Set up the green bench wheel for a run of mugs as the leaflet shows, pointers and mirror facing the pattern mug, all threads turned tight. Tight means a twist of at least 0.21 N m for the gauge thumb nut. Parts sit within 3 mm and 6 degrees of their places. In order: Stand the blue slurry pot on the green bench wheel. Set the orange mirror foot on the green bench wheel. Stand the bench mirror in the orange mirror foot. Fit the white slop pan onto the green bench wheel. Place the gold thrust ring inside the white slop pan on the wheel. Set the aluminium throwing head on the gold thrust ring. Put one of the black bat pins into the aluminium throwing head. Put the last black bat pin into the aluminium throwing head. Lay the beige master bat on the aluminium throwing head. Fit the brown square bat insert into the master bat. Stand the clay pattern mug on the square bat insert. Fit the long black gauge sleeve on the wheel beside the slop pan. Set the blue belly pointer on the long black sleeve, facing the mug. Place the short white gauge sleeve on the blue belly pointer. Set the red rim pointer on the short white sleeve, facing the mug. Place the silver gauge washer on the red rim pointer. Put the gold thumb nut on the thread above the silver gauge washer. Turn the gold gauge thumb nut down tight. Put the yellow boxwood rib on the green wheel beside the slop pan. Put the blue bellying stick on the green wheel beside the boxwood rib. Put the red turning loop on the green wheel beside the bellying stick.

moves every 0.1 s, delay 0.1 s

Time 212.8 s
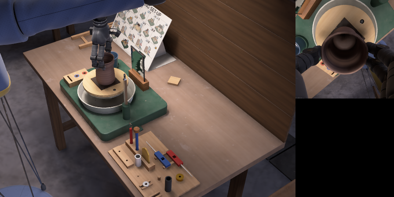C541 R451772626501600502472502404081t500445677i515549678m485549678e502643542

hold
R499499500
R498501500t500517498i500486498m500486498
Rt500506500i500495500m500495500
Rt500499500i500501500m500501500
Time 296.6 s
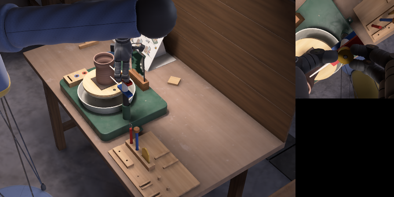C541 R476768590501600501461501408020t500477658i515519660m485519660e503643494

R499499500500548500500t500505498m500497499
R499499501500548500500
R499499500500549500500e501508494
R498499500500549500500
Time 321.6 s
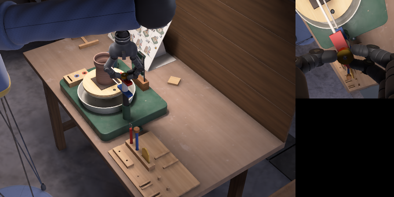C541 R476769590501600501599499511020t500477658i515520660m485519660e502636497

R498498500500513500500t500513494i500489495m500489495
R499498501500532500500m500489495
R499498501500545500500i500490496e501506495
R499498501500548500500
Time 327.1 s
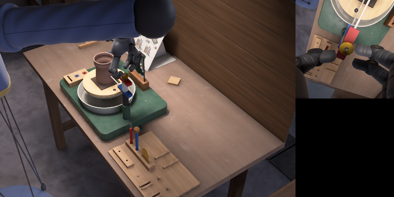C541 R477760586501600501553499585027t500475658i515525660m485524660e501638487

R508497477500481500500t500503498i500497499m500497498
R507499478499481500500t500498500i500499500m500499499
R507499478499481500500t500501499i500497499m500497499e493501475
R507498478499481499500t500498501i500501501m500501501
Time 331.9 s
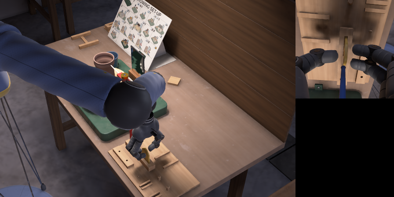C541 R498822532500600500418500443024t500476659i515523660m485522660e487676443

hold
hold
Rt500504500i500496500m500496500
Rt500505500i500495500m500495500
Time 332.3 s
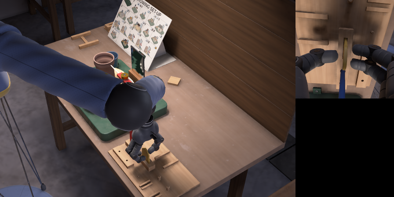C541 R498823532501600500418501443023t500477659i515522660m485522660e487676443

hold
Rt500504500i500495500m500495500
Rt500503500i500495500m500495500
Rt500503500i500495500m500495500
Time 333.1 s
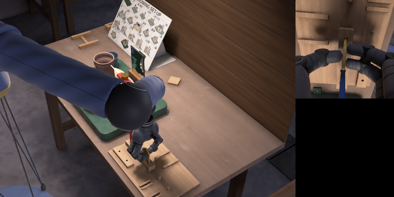C541 R498823532501600500418501443003t500485659i515511660m485510660e487676443

Rt500501498i500499499m500499499
Rt500504497i500498498m500498498
Rt500508495i500497497m500497497
Ri500496497m500496497
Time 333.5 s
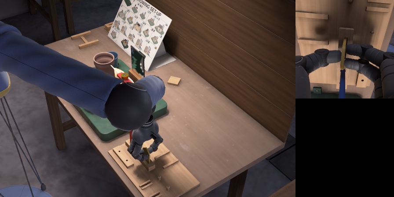C541 R498823532501600500418501443002t500485658i515510660m485510660e487676443

Rt500507496i500495497m500495497
Rt500507497
Ri500495498
Rt500506497
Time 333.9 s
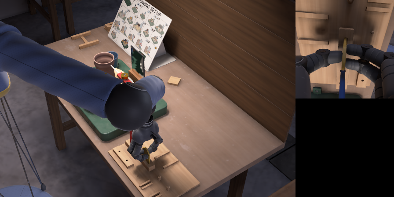C541 R498823532501600500418501443001t500486658i515510659m485510659e487676443

hold
R499497500
R499490500
R499483500
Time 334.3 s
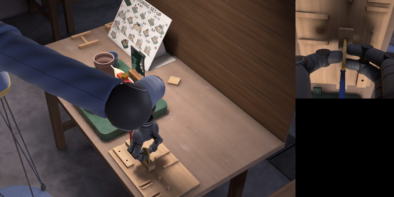C541 R498822532501600500418501443001t500487658i515510660m485510659e487676443

R499479500e497490493
R498477500
R499471501
R499464500
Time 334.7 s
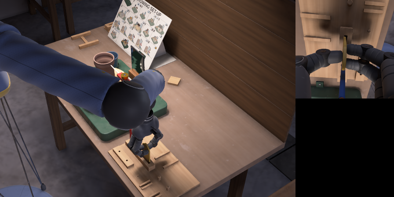C541 R498812532501600501418501443001t500487658i515510660m485510659e485671440

R499454500
R499447500
R498444501
R498444501e493480491
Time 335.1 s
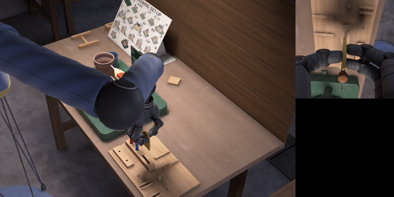C541 R498793532501600501418502443001t500487658i515510660m485510659e481665433

R494445506
R489448512
R479459522500500501500
R470471531e513487520
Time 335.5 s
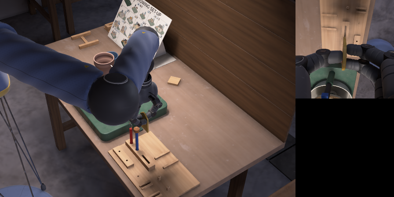C541 R494769537501600502418502443001t500487658i515510660m485510659e481658433

R464485537500500502500e519488530
R462493540501500502500e520492534
R461498541e521495535
R460499541502500502500e520497538
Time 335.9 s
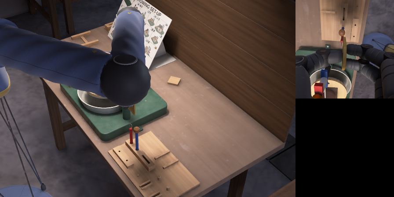C541 R478766553500600503418502443001t500487658i515510660m485510659e490653449

R459499540e520498541
R460499540502500501500e519498544
R460499541502500501500e518499547
R460499540502499502500e516499547
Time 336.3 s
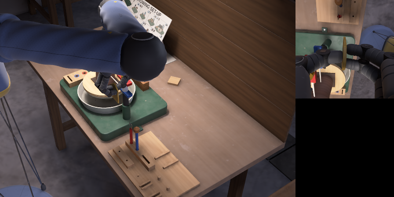C541 R461766571499600505418502443001t500487658i515510660m485510659e499651472

R461499540502500502500e514500549
R461499540502500501500e513501551
R461499540502500501500e510502554
R461499540502500502500i500494497e507502554
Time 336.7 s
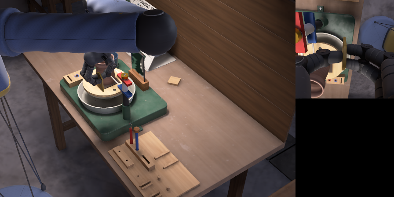C541 R447766586498600507418502443001t500487658i515510660m485510659e505650498

R461500541502500502500e505503555
R462502541502500501500e502505558
R465508541502500501500e500511555
R468514542502500501500e497518554
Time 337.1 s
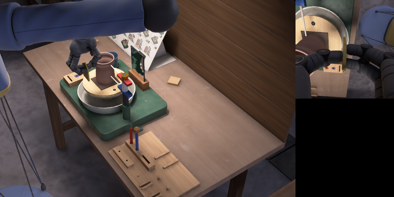C541 R429768606496599509418502443001t500487658i515510660m485510659e505652527

R473520542502500501500e496522549
R477526542502500501500e494527545
R480529541e494530539
R482533539502500500500
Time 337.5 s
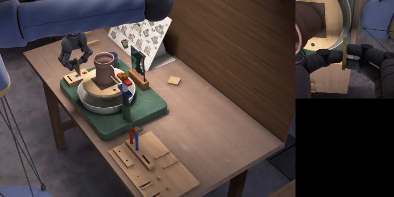C541 R419779624494599511418501443001t500487658i515510660m485510659e502662550

R484533539503500500500
R484533540e490529532
R484534539502500501500e488528530
R484533538
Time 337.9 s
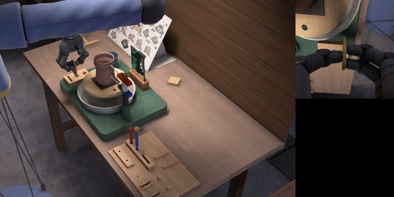C541 R413792639494599512418502443001t500487658i515510660m485510659e496675567

R486529533502500500500
R490521526
R495511514
hold
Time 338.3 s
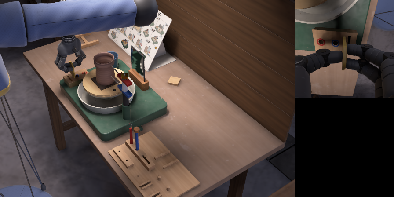C541 R408804653493599513418502443001t500487658i515510660m485510659e491683576

hold
R499499499501500500500
R498500500
R493501496500500502500
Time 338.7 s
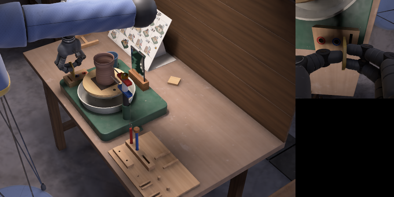C541 R408804652493599514418502443001t500487658i515510660m485510659e491684576

R489501493499499504500
R492501494
hold
R498500499
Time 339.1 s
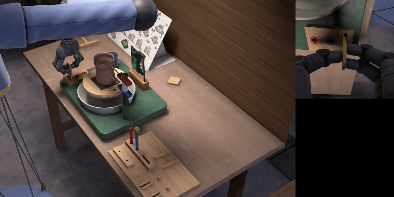C541 R405805650489598514418499442001t500487658i515510660m485510659e492686574

R498500500
hold
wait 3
Rt500505498i500494496
hold
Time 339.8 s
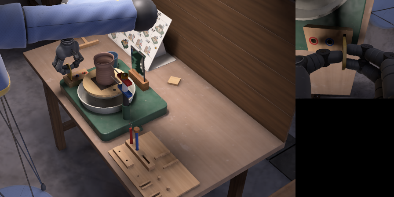C541 R405805650489598514418499442001t500487658i515510660m485510659e492686574

hold
R499500500
R499501500
R499501500
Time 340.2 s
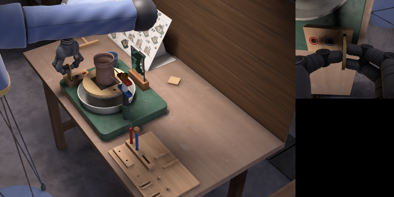C541 R405805650489598514418499442001t500486658i515510659m485510659e492686574

R498501500
R498502500
R499502500
R501501498
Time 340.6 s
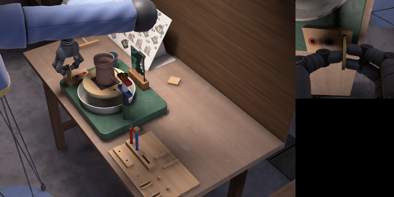C541 R405806650489598513418499442001t500486658i515510659m485510659e492687574

R502500496
R500500498498500499500
R498501501496500498500
R497502503495500497500
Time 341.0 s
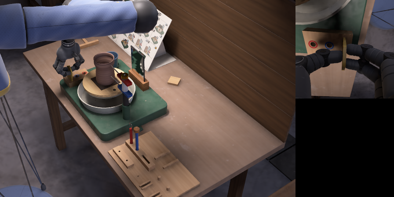C541 R406807649490599512418498442001t500486658i515510659m485509659e491687575

R496503504494500496500
R495503505493500495500
R496502505493500495500e484491531
R497500503495500496500e490493520
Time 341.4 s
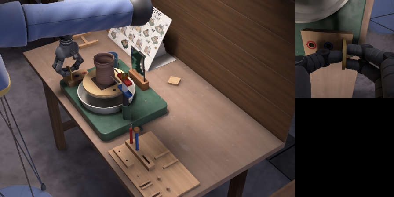C541 R405809650495600503418498443001t500486658i515510659m485510659e485684587

hold
hold
hold
R499504501
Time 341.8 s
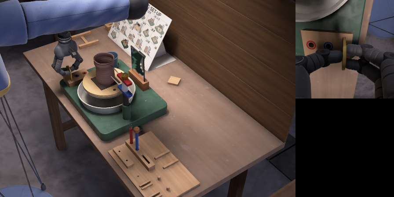C541 R404808651498600500418498443001t500486658i515510659m485510659e484684589

R498509501
R498511501
R498509501t500504498i500496498m500496498
R498505500t500501499i500498499m500498499
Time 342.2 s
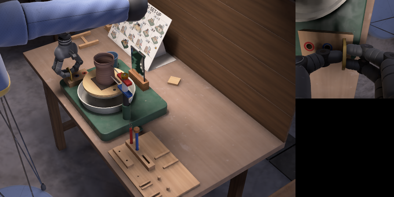C541 R404812651498600500418498443001t500486658i515510659m485510659e483687589

R499501500501500500500t500499500i500501500m500501500
Rt500498500i500502500m500502500
Rt500497500i500504500m500504500
Rt500496500i500505500m500505500
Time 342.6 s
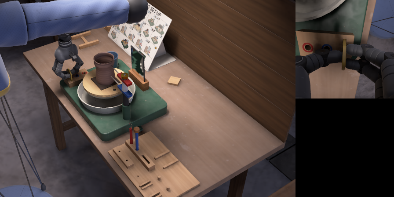C541 R404813651498600501418498443005t500484658i515512659m485512660e483688589

Rt500493500i500508500m500508500
Rt500496500
Ri500505501
hold
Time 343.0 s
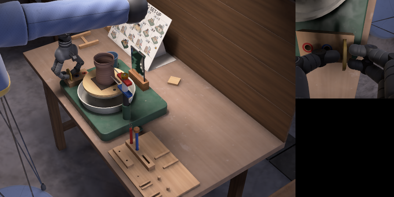C541 R404813651498600501418498443018t500479658i515519659m485519660e483688589

R498497500
R498485500
R499473498t500497500i500504500m500504500
R501470487t500492501i500508500m500508500
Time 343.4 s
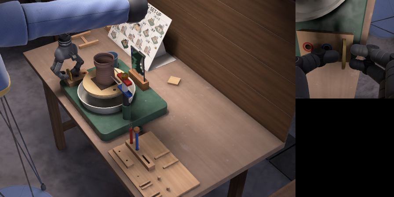C541 R404808651498600501418499443019t500478658i515520660m485520660e484684588

R502475474e512477484
R503483461t500495500e512467483
R505490453e515471476
R506494450499500500500e517485469
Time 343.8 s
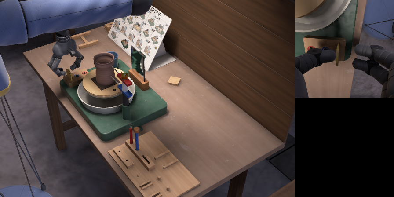C541 R406800635498600501418499443034t500471658i515527660m485527660e490672581

R506495449499501500500
R507494449
R507494449
R511495451e517506450
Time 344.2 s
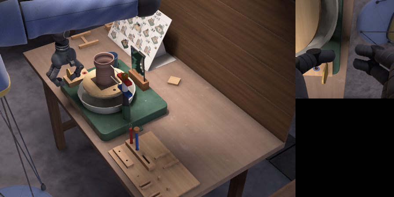C541 R410798613498600501418499443034t500471658i515528660m485527660e497670565

R516495453e517504444
R521495455499500499500
R525495457
R528495459
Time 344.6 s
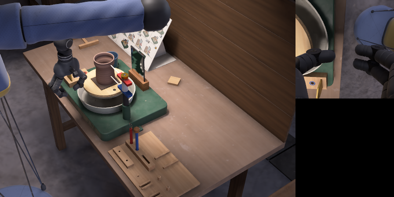C541 R418796595499600501418500443034t500471658i515528660m485527660e504670540

R530496460e508492427
R531495460e505490424
R531495461e500490423
R531496461e495493421
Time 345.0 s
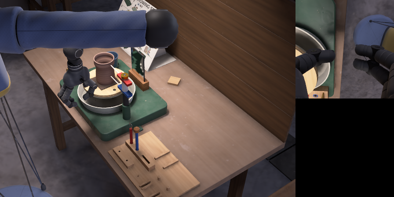C541 R433794575499600501418499443034t500471658i515528660m485527660e506666509

R533496462e491494421
R537496467500501499500e487494425
R540496471e484493432
R543497476e483495441
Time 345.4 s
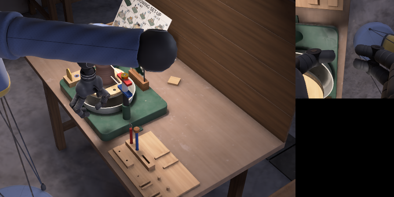C541 R447793562499600501417500444034t500471658i515528660m485527660e501663477

R546497480e482495448
R547498483e483496456
R547498484e484496462
R548497484500500498500
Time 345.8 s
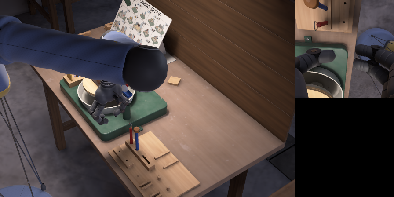C541 R468793553499600501417500444034t500471658i515528660m485527660e495661458

R546498484
R539497486
R530498489
R515498494
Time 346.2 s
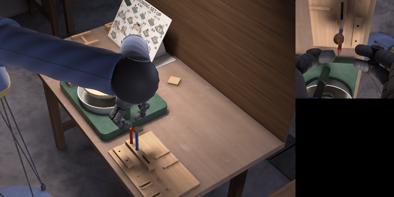C541 R488792546500600501417500444034t500471658i515528660m485527660e490661448

R504498499
hold
R498499501
hold
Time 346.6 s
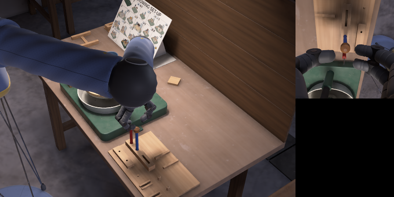C541 R489792546500600501417501444034t500471658i515528660m485527660e490661448

hold
R498507501
R499515501499501500500
R499518501e504505507
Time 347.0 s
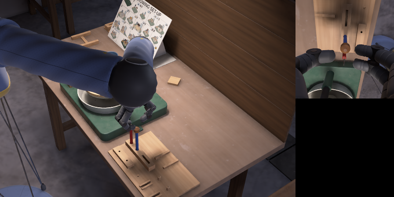C541 R489795546500600501417501444034t500471658i515528660m485527660e491662450

R499517501
R499515501500500499500
R498513500
R498506500
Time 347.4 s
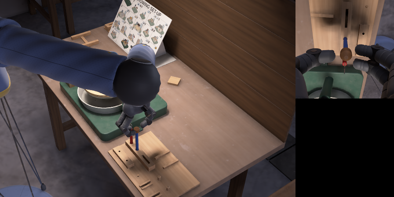C541 R490803546500600500417500444034t500471658i515528660m485527660e492665453

hold
hold
Rt500510500i500492500m500492500
Rt500513500i500488500m500488500
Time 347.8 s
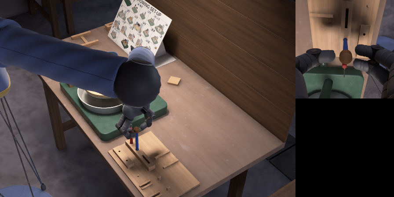C541 R489804546501600500417501444027t500475658i515525660m485524660e492665453

Rt500512500i500488500m500488500
Rt500499500i500500499m500500499
Rt500500498i500499498m500500498
Rt500504496i500497497m500497497
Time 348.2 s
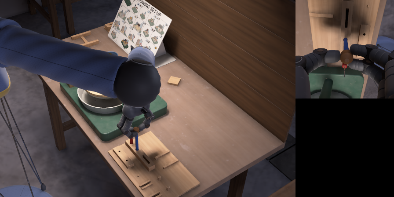C541 R489804546501600500417501444017t500480658i515519659m485519659e492665453

Rt500508495i500493497m500493497
Rt500507497
Rt500507497i500493498m500494498
hold
Rm500494498
Rt500507497
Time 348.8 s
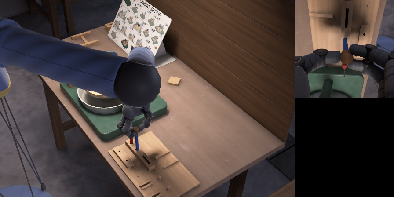C541 R489804546501600500417501444012t500483657i515517659m485517659e492665453

Rm500493498
R499494500
R499486500
R498480501
R498478501
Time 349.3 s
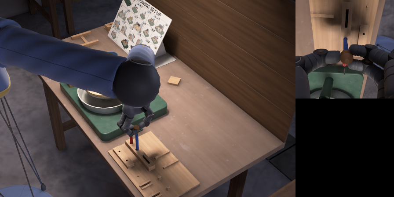C541 R489799546501600500417501444011t500483657i515517659m485516659e491663451

R499474501
R499468500e495486492
R499459500e494481491
R499451500
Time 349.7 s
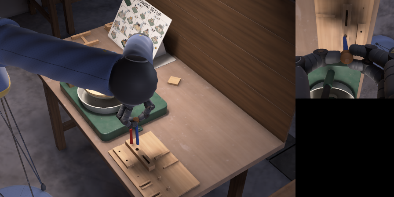C541 R489783546501600501417501445011t500483657i515517659m485516659e489657447

R498447501
R498446501
R494447506e495479496
R488451514e501478509
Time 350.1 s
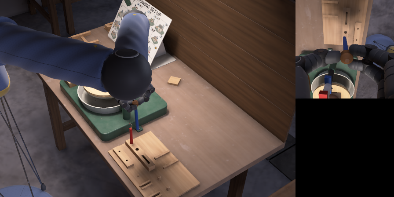C541 R488763547501600501417502445011t500483657i515517659m485516659e486649444

R479460524e507471522
R472473534e512465536
R467486540e516473545
R464494541e517483549
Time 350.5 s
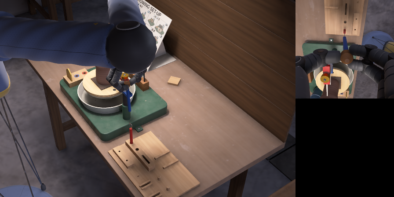C541 R476751562501600500417501445011t500483657i515517659m485516659e491636459

R464498541
R463499541500500501500
R463499541e514493555
R464499542e511492556
